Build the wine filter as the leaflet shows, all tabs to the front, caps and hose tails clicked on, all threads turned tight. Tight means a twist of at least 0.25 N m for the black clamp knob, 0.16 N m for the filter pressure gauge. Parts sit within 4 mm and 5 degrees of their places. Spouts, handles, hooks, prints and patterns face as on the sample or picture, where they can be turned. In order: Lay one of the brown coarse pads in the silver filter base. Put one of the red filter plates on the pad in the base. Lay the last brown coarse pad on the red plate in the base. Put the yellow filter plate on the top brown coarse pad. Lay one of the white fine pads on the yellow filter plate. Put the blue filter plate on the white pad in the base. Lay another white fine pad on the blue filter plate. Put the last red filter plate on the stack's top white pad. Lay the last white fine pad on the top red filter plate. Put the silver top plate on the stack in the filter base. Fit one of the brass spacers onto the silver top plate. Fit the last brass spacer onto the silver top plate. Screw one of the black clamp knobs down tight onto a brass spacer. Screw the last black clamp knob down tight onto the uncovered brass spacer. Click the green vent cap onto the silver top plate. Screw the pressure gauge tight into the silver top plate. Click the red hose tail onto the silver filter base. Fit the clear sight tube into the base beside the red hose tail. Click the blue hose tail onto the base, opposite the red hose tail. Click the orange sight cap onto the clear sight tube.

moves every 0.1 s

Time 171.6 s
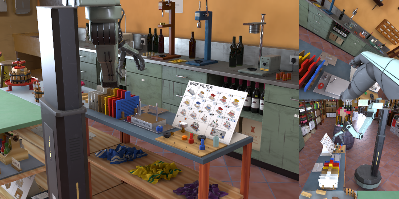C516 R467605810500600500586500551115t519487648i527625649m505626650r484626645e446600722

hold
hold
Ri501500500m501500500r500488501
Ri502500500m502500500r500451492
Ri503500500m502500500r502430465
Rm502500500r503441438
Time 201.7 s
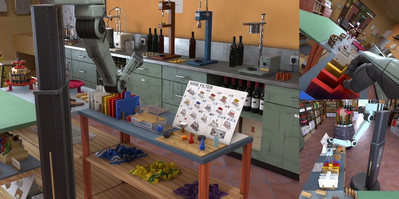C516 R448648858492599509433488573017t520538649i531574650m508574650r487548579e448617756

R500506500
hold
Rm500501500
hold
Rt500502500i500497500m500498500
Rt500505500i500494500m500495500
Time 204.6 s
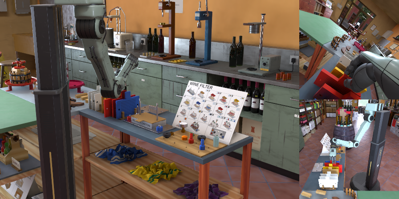C516 R440649852492599509433488573010t519541649i531570651m508570649r487551567e444622750

Rt501500500i500501500m500501500
Rt500499500i500501500m500501500
Rt500497500i500504500m500504500
Rt500497500m500503500
Rt500498500r500499503
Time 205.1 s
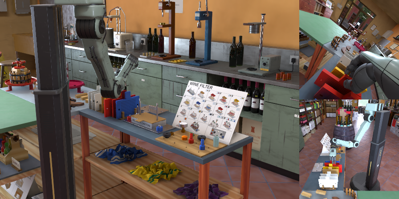C516 R440649852492599509433488573016t519538649i531573651m508574649r487551567e444622750

Rt501500500r500499506
R500501500r500499506
R500504500i500500499r500499507
R500506500r500499506
R500507500r500499505
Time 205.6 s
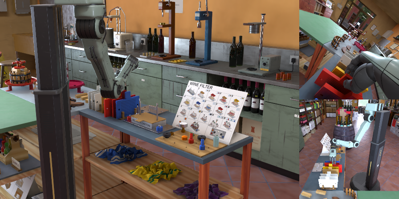C516 R440651852492599509433488573017t519538649i531574650m508574649r487549578e444622749

R500506500
Rm501500500
hold
hold
Rt500503500i500498500m500497500
Rt500505500i500496500m500496500
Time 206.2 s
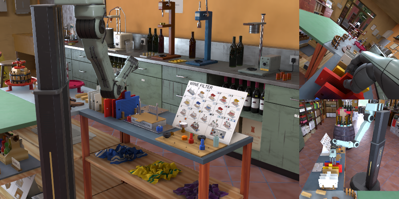C516 R440652852492599509433488573014t520540649i531573650m509572650r487549579e443623749

Rm500496500
Rt500504500i500496500m500495500
Rt500499500i500496500m499500500
Rt501505498i499499499m499498499
Rt502516495i498495498m499494497r500500498
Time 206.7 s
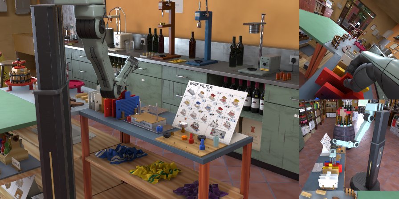C516 R440652852492599509433488573009t519542649i531570650m508570650r487549579e443623749

Rt503526490i498491496m499489495r500500496
R500496500t503527489i498488495m499487494
R500490500t503526490i498487495r500500497
R500482500r500500497
R500473500r500500497
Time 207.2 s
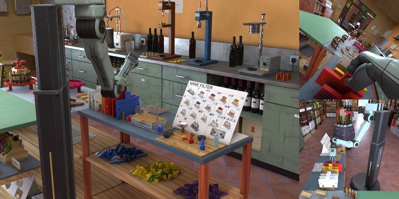C516 R440649852492599509433488573006t519544648i531569649m507569650r487549574e444622750

R500465500500500499500r500501497
R500460500501499497500r500501497
R500455499502498494500
R500448499504497490500t502525490r500501497
R500443499506496486500
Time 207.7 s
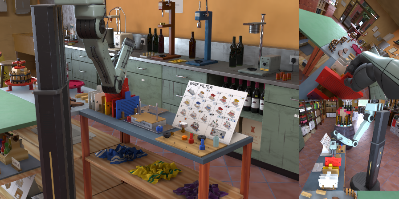C516 R441622852504599514430492571006t519544648i531569649m507569650r487550569e444617757

R501443499507495482500
R502450499507494479500r500501499
R504460498508494477500
R507474494507493475500
R508488490506492473500
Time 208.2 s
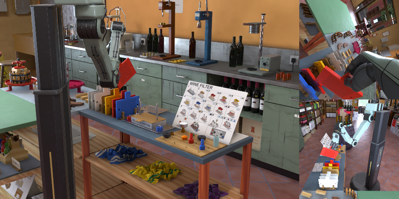C516 R445601851541586530423515562006t519544648i531569649m507569650r487551568e440611766

R509501486504492473500
R511510480502492473500
R513517473499491474500
R514521467496491474500
R514522462493491474500
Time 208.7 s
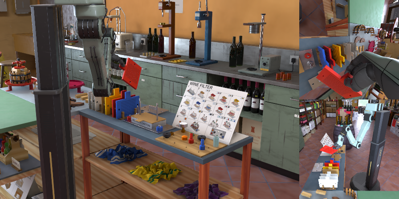C516 R453607837571559539430553549006t519544648i531569649m507569649r487551568e431621754

R515522457491490475500
R515523453490489475500
R516523451489489476500
R516522452490490477500
R516522455491490479500
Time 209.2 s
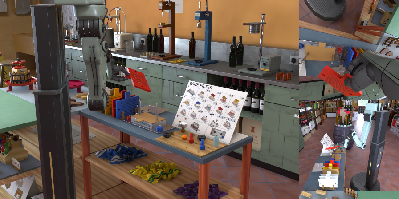C516 R462618812582532547453585523006t519544648i531569649m507569649r487551568e427633727

R516523459491490480500
R516525464493491481500
R515526467495492482500
R515527470496492483500
R515530474498492483500
